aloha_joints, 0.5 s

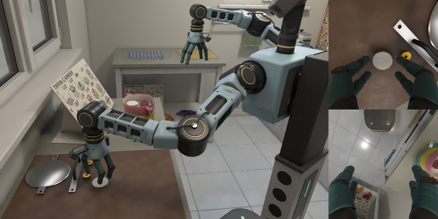R joints 118 1 -96 64 117 -98 -27, 472 48 302, 0 0 -100, 0 100 0, 112, tips 19 -66 131, 19 66 131, -19 66 131, -19 -66 131. L joints -39 62 56 78 -114 97 -25, 248 685 57, 0 0 -100, 99 17 0, 52, tips 18 34 131, 19 -34 131, -19 -34 131, -19 34 131. Torso joints 707. Base. Camera -422 944 636, 70 -56 -44, -61 -79 2
[-0.682, 1.073, 0.980, 1.364, -1.994, 1.701, -0.443, 0.46, 0.018, 0.034, 0.131, 0.019, -0.034, 0.131, -0.019, -0.034, 0.131, -0.019, 0.034, 0.131, 2.055, 0.012, -1.670, 1.111, 2.047, -1.704, -0.464, 1.00, 0.019, -0.066, 0.131, 0.019, 0.066, 0.131, -0.019, 0.066, 0.131, -0.019, -0.066, 0.131, 0.707, 0.000, 0.000, 0.000]

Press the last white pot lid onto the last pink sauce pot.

[-0.667, 1.054, 0.887, 1.337, -1.995, 1.611, -0.445, 0.47, 0.018, 0.034, 0.131, 0.019, -0.035, 0.131, -0.019, -0.035, 0.131, -0.019, 0.034, 0.131, 2.055, 0.012, -1.670, 1.111, 2.046, -1.704, -0.464, 1.00, 0.019, -0.066, 0.131, 0.019, 0.066, 0.131, -0.019, 0.066, 0.131, -0.019, -0.066, 0.131, 0.707, 0.000, 0.000, 0.000]
